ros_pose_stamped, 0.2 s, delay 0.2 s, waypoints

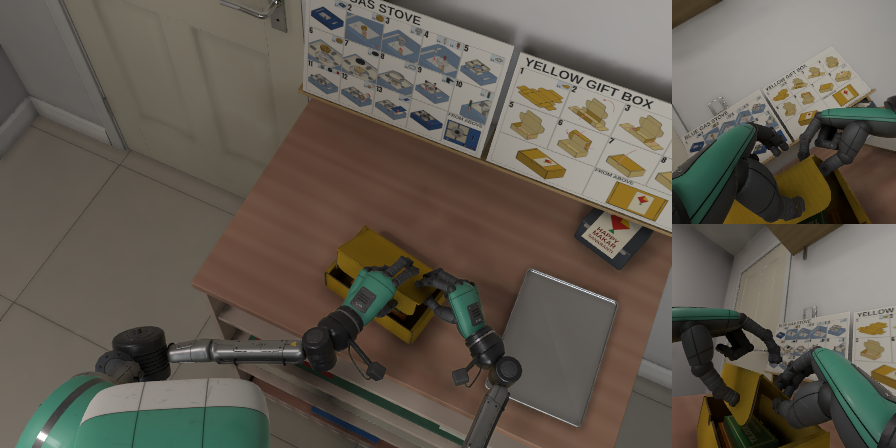R 602 -119 113, 21 88 -44, 60 24 77, 3, tips 15 36 124, 23 54 124, 6 54 122, -10 43 56, -22 42 51. L 575 -85 138, 67 -23 -70, -70 12 -71, 64, tips 15 -7 124, 23 -87 126, 6 -86 125, -10 -40 66, -22 -39 59. Base. Camera -11 -256 1437, 44 23 -87, 44 -90 -2
right_pose: {position: {x: 0.6020, y: -0.1186, z: 0.1135}, orientation: {x: -0.325, y: -0.782, z: -0.524, w: 0.084}}
right_gripper: {position: 0.0027}
right_thumb: {thumb_x: 0.0145, thumb_y: 0.0364, thumb_z: 0.1240}
right_index: {index_x: 0.0226, index_y: 0.0543, index_z: 0.1238}
right_middle: {middle_x: 0.0056, middle_y: 0.0538, middle_z: 0.1221}
right_ring: {ring_x: -0.0098, ring_y: 0.0435, ring_z: 0.0556}
right_little: {little_x: -0.0218, little_y: 0.0417, little_z: 0.0509}
left_pose: {position: {x: 0.5749, y: -0.0849, z: 0.1384}, orientation: {x: -0.579, y: 0.719, z: -0.324, w: 0.206}}
left_gripper: {position: 0.0642}
left_thumb: {thumb_x: 0.0148, thumb_y: -0.0073, thumb_z: 0.1244}
left_index: {index_x: 0.0233, index_y: -0.0866, index_z: 0.1255}
left_middle: {middle_x: 0.0063, middle_y: -0.0864, middle_z: 0.1250}
left_ring: {ring_x: -0.0098, ring_y: -0.0403, ring_z: 0.0659}
left_little: {little_x: -0.0217, little_y: -0.0392, little_z: 0.0593}
base: {forward: 0.0000, left: 0.0000, turn_left: 0.000}

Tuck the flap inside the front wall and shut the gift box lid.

right_pose: {position: {x: 0.5984, y: -0.1230, z: 0.1140}, orientation: {x: -0.289, y: -0.854, z: -0.422, w: 0.089}}
right_gripper: {position: 0.0053}
right_thumb: {thumb_x: 0.0148, thumb_y: 0.0356, thumb_z: 0.1240}
right_index: {index_x: 0.0225, index_y: 0.0550, index_z: 0.1237}
right_middle: {middle_x: 0.0059, middle_y: 0.0560, middle_z: 0.1223}
right_ring: {ring_x: -0.0099, ring_y: 0.0437, ring_z: 0.0554}
right_little: {little_x: -0.0212, little_y: 0.0410, little_z: 0.0516}
left_pose: {position: {x: 0.5770, y: -0.0835, z: 0.1390}, orientation: {x: -0.584, y: 0.712, z: -0.335, w: 0.202}}
left_gripper: {position: 0.0497}
left_thumb: {thumb_x: 0.0170, thumb_y: -0.0120, thumb_z: 0.1245}
left_index: {index_x: 0.0233, index_y: -0.0864, index_z: 0.1250}
left_middle: {middle_x: 0.0063, middle_y: -0.0862, middle_z: 0.1251}
left_ring: {ring_x: -0.0098, ring_y: -0.0404, ring_z: 0.0654}
left_little: {little_x: -0.0214, little_y: -0.0392, little_z: 0.0590}
base: {forward: -0.0001, left: 0.0003, turn_left: 0.000}
